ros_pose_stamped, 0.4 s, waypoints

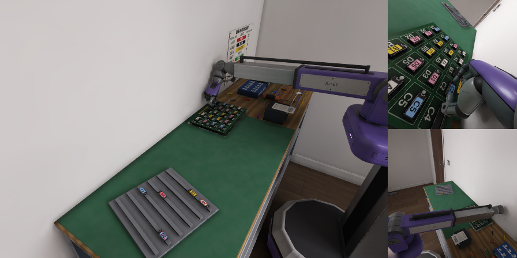R 798 -141 26, 1 1 -100, 18 98 1, 11, tips 17 25 105, 17 69 105, 7 32 69, -8 29 64, -17 31 56. Base. Camera 471 1021 654, 30 -78 -55, -93 -37 2
pose: {position: {x: 0.7982, y: -0.1414, z: 0.0256}, orientation: {x: 0.091, y: 0.996, z: 0.006, w: 0.003}}
gripper: {position: 0.0106}
thumb: {thumb_x: 0.0170, thumb_y: 0.0250, thumb_z: 0.1048}
index: {index_x: 0.0174, index_y: 0.0689, index_z: 0.1048}
middle: {middle_x: 0.0068, middle_y: 0.0324, middle_z: 0.0694}
ring: {ring_x: -0.0081, ring_y: 0.0287, ring_z: 0.0637}
little: {little_x: -0.0172, little_y: 0.0312, little_z: 0.0563}
base: {forward: 0.0000, left: 0.0000, turn_left: 0.000}

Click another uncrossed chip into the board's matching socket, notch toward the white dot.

pose: {position: {x: 0.7982, y: -0.1415, z: 0.0147}, orientation: {x: 0.092, y: 0.996, z: 0.005, w: 0.003}}
gripper: {position: 0.0000}
thumb: {thumb_x: 0.0166, thumb_y: 0.0315, thumb_z: 0.1019}
index: {index_x: 0.0183, index_y: 0.0613, index_z: 0.1012}
middle: {middle_x: 0.0067, middle_y: 0.0324, middle_z: 0.0701}
ring: {ring_x: -0.0086, ring_y: 0.0289, ring_z: 0.0626}
little: {little_x: -0.0163, little_y: 0.0312, little_z: 0.0573}
base: {forward: -0.0001, left: -0.0001, turn_left: 0.000}
